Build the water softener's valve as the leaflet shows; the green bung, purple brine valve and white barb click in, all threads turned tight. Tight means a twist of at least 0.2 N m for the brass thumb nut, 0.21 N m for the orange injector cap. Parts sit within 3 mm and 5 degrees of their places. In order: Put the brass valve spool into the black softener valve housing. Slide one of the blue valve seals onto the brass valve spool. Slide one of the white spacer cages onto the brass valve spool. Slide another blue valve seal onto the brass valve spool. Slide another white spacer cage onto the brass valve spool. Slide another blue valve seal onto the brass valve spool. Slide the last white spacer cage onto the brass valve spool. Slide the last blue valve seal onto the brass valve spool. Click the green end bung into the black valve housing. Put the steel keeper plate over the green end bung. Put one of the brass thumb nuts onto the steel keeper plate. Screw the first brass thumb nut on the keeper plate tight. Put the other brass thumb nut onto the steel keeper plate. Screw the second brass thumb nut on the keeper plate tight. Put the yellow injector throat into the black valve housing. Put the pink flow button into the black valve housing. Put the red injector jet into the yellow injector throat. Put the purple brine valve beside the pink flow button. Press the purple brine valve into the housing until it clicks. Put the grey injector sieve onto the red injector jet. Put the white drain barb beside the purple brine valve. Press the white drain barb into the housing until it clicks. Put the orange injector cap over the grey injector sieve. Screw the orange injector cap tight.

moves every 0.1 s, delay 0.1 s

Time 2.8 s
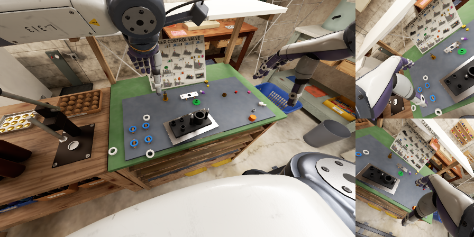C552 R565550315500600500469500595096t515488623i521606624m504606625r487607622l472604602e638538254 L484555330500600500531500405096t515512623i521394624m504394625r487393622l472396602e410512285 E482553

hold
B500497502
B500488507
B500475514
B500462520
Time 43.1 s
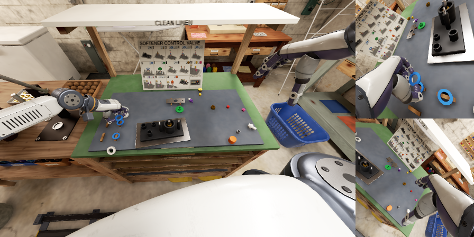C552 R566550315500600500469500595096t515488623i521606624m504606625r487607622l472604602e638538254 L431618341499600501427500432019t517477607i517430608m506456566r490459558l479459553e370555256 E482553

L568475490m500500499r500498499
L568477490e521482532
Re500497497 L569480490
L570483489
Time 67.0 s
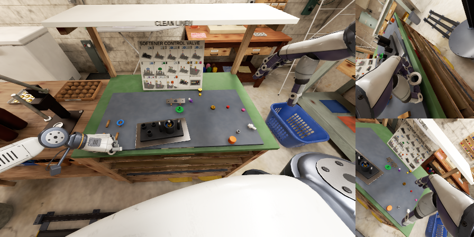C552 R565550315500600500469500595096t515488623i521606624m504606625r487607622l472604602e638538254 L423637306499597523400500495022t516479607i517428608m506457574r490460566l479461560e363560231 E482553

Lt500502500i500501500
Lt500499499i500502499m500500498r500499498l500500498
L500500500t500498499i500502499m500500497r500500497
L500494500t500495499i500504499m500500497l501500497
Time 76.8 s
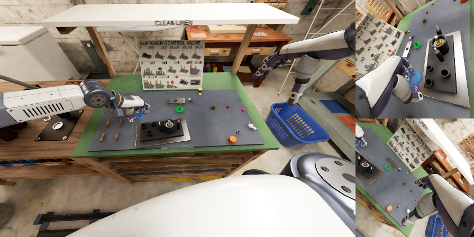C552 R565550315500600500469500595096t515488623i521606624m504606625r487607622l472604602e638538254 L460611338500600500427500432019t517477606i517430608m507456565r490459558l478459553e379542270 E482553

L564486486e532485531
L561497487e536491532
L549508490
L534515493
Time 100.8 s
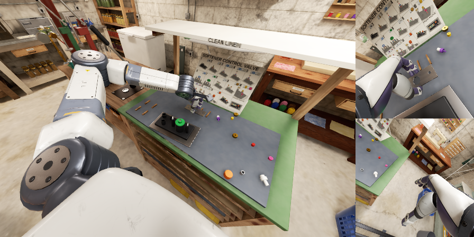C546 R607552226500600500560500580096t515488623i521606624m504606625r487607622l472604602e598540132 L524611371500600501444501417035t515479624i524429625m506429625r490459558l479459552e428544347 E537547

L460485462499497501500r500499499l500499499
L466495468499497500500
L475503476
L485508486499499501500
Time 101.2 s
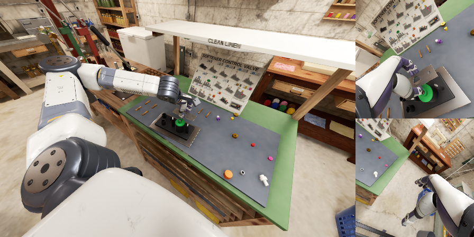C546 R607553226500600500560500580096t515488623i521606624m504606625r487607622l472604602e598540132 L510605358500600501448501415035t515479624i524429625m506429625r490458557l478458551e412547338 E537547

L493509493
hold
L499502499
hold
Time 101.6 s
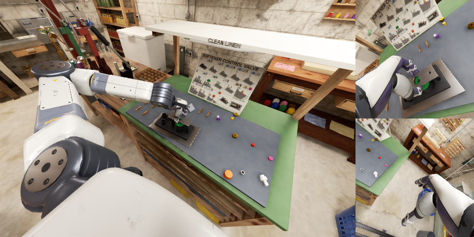C546 R607553226500600500560500580096t515488623i521606624m504606625r487607622l472604602e598540132 L504608352500600500449500414035t515479624i524429625m506429625r490458556l478458551e409548336 E537547

hold
L500502500501500499500
L501505501
L500508501501500499500
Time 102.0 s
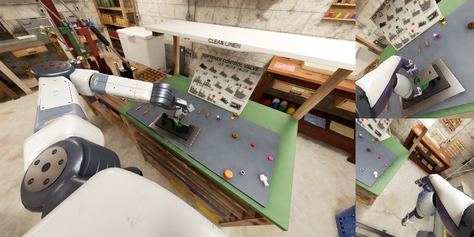C546 R607553226500600500560500580096t515488623i521606624m504606625r487607622l472604602e598540132 L504609352500600500449500414035t515479624i524429625m506429625r490458556l478458551e408549336 E537547

L500509500
L500509500
L500507500
L500505500
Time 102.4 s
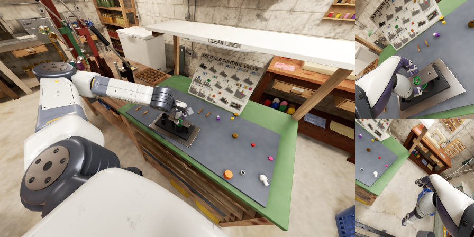C546 R607553226500600500560500580096t515488623i521606624m504606625r487607622l472604602e598540132 L505612352501600501449501414035t515479624i524429625m506429625r490458556l478458551e409550336 E537547

hold
hold
Lt502489498i499506499m500505499r500499500
Lt501496500i500502500m500502500
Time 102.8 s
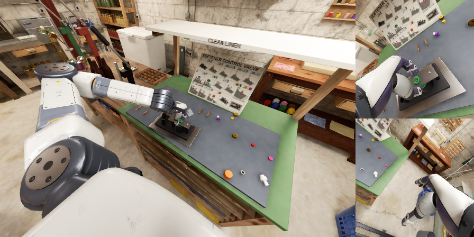C546 R607553226500600500560500580096t515488623i521606624m504606625r487607622l472604602e598540132 L505613352501600501449502414035t515479624i524429625m506429625r490458556l478458551e409550336 E537547

Lt500501500i500499500m500499500r500501500
Lt499503500i500497500m500497500r500501500
Lt499504500i500495500m500494500
Li500494500m500493500r500500503l501502502
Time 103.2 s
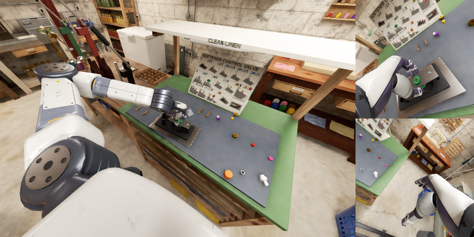C546 R607553226500600500560500580096t515488623i521606624m504606625r487607622l472604602e598540132 L505613352501600501449502414039t516481624i524427626m506428625r490458556l478458551e409550336 E537547

Lr500501504l500501503
Lm500498500r500501508l501502505
L500499500r500501506l500501503
L500491500l501502503
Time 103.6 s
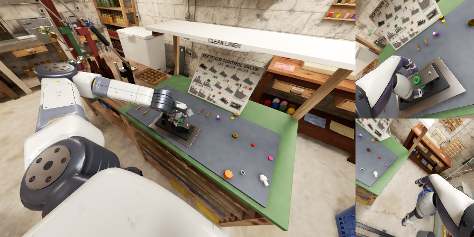C546 R607553226500600500560500580096t515488623i521606624m504606625r487607622l472604602e598540132 L505613352501600501449501414048t515484625i524422626m506421625r490459561l478459554e409550336 E537547

L502483501r500500502l500501503
L510479504500499500500
L521481507500498500500r500500501l500500502e522486514
L537485514500497500500e541481523
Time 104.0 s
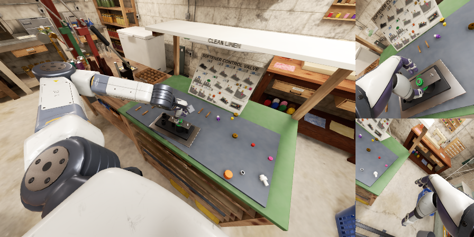C546 R607553226500600500560500580096t515488623i521606624m504606625r487607622l472604602e598540132 L505609353501600501449502414048t515485625i524422626m506421625r490460565l479461558e409549337 E537547

L551491519500496500500e556481528
L561499522500496501500e567486529
L564508522500495501500e572490524
L564514522500495500500
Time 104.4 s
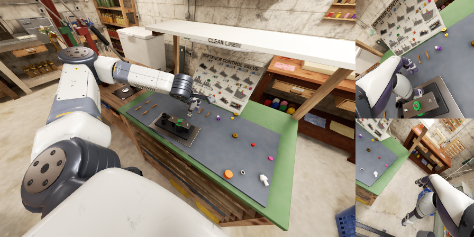C546 R607553226500600500560500580096t515488623i521606624m504606625r487607622l472604602e598540132 L523604359501600501453501412048t515485625i524422626m506421625r490460566l479461559e429542347 E537547

L563516522500495499500
L564518523500495499500
L563520523501495500500e568510502
L562522523501496500500e566513497
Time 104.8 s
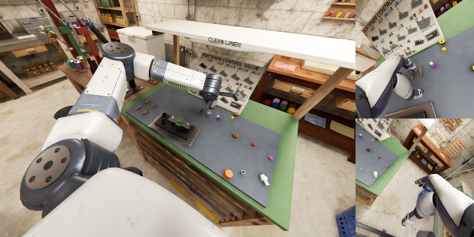C546 R607552226500600500560500580096t515488623i521606624m504606625r487607622l472604602e599540132 L549609368500600500460500409048t515485625i524422626m506421625r490460566l479461559e457542352 E537547

L562523523501496500500e565517492
Re499500499 L561524522500495499500e566522487
L560524522500495499500e566524480
L554524520501496499500
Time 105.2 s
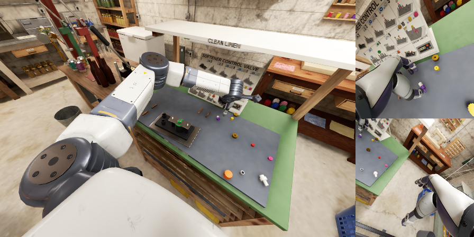C546 R607553226500600500560500580096t515488623i521606624m504606625r487607622l472604602e598540132 L573619377500600500465499406048t515485625i524422626m506421625r490460566l479461559e483549350 E537547

L547520518501497500500
L533515513501498500500
L521509509501498499500
L510505506
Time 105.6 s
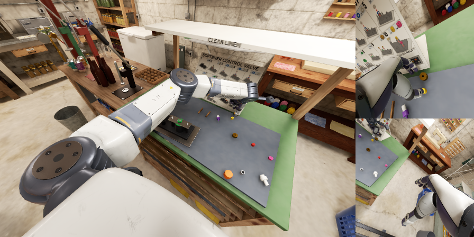C546 R607552226500600500560500580096t515488623i521606624m504606625r487607622l472604602e598540132 L592626383499600499470499405048t515485625i524422626m506421625r490460566l479461559e506558339 E537547

hold
hold
hold
hold
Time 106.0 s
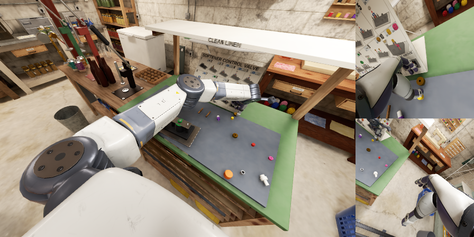C546 R607552226500600500560500580096t515488623i521606624m504606625r487607622l472604602e599540132 L595627385500600500470500404048t515485625i524422626m506421625r490460566l479461559e509560337 E537547

hold
L500506501t500495500i500506500m500505500
L501512501
L501516500t500495500i500506500m500505500
L501514500t500498500i500502500m500501500
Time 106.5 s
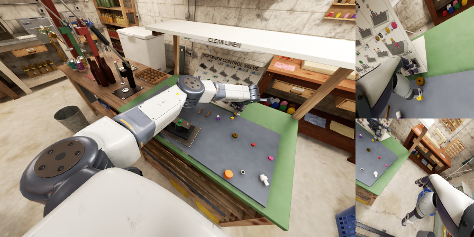C546 R607552226500600500560500580096t515488623i521606624m504606625r487607622l472604602e599540132 L595629385500600500471500404041t515481625i524426626m506425625r490460566l479461559e510562336 E537547

L500510500t500494499i499504500m500503500r500500499
Lt500498500i499502500m500501500r499500500
Lt500493498i499504499m500504499r500500499l500499499
Lt500501500i500499500m500501500r500500501l500500501
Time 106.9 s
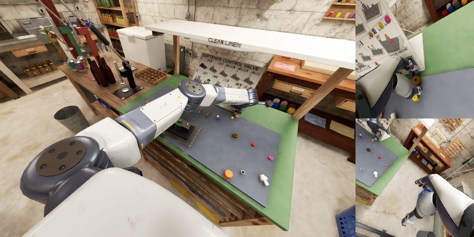C546 R607552226500600500560500580096t515488623i521606624m504606625r487607622l472604602e599540132 L595633385500600500470500404033t515477624i523430626m506428625r490460565l479461559e511564335 E537547

hold
Lt500499501i501504500m500504501
hold
Lt500496500i500505500m500505500
Lt500495500i500505500m500505500
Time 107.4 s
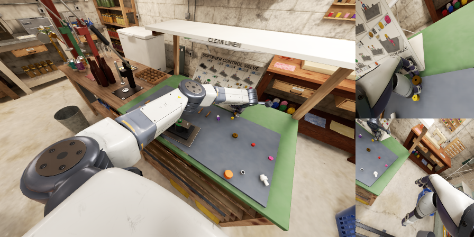C546 R607552226500600500560500580096t515488623i521606624m504606625r487607622l472604602e599540132 L595633385500600500470500404025t515474624i524435625m506433626r490460566l478461560e511564335 E537547

Lt500495500i500505500m500505500
Lt500501500i500505500m500505500
Lt500496499i499502499m500502499
Lt501488496i499505498m500505497r500500498l501499498
Lt502479494i498507498m500507497r500500497
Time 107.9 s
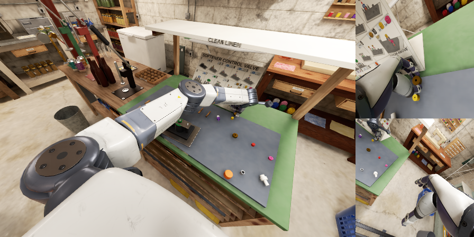C546 R607552226500600500560500580096t515488623i521606624m504606625r487607622l472604602e599540132 L595633385500600500470500404021t515474625i524438626m506437626r490460566l478461560e511564335 E537547

Lt502478493i499509497m499508496l501500497
L500496500i498510497m499509496r500500497l501500497
L500490501t501481494m499510496r500500497
L497484499r500500497l500500498
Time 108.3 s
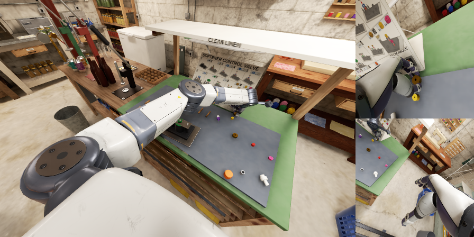C546 R607552226500600500560500580096t515488623i521606624m504606625r487607622l472604602e599540132 L595633385500600500470500404018t516470624i524438625m506437625r490460564l479461557e511564335 E537547

L492480496r500500497l500500498e488483512
L480478491500499500500e475477520
L466477485500498500500r500499497l500499498e461472526
L453477478500497500500e450470527
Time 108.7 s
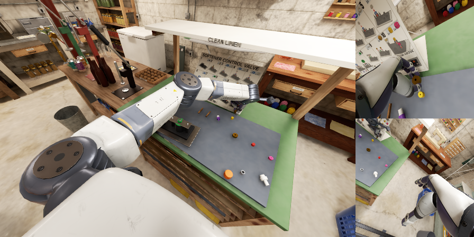C546 R607552226500600500560500580096t515488623i521606624m504606625r487607622l472604602e599540132 L592626384500600500471500404018t515471624i523438625m506437625r490460560l479460554e505558340 E537547

Re500499501 L445477474500496500500
L440478472499496501500r499499498l500499498
L440478472499496501500
L439481471499496501500
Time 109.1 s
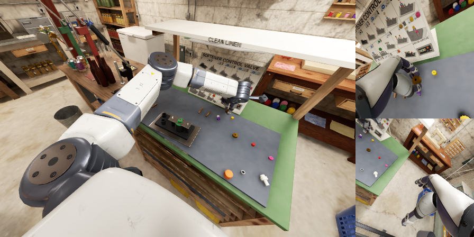C546 R607552226500600500560500580096t515488623i521606624m504606625r487607622l472604602e599540132 L572617374501600501475501403018t515471624i523438625m506437625r490459557l479459552e484546349 E537547

L439481471499496500500t500481494r500498499
L438483471499496501500e446487503
L438485471499497501500e448487499
L439487471499497501500
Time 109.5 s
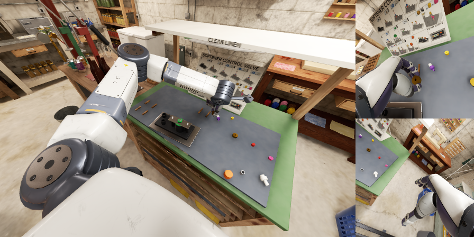C546 R607552226500600500560500580096t515488623i521606624m504606625r487607622l472604602e598540132 L548610363501600501481501402018t515471624i523438625m506437625r490457556l478459551e462541352 E537547

L439487470499496501500
L443490473499496501500
L453493478500497501500
L466498484500498501500e471502493
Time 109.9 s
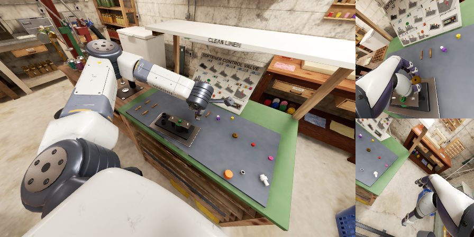C546 R607552226500600500560500580096t515488623i521606624m504606625r487607622l472604602e598540132 L524605352501600501485501401018t515471624i523438625m506437625r490457556l478459551e442539350 E537547

L480504490e483501496
L490506495e492501498
hold
hold
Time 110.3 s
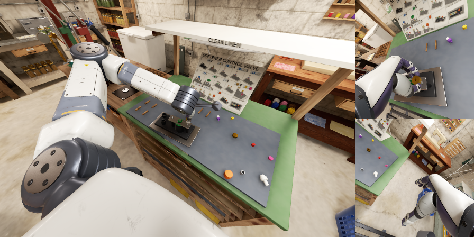C546 R607552226500600500560500580096t515488623i521606624m504606625r487607622l472604602e598540132 L514606347500600501487501401018t515471624i523438625m506437625r490457556l478459551e433540348 E537547

L500500500
hold
hold
L501502499501500499500
L501503499502500499500
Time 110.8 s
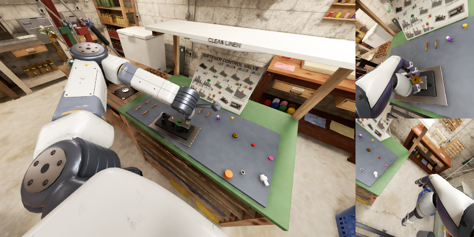C546 R607552226500600500560500580096t515488623i521606624m504606625r487607622l472604602e598540132 L514606347500600501487501401018t515471624i523438625m506437625r490457556l478459551e433540348 E537547

L500506498502500499500
L500507499
L500509500
L500508500
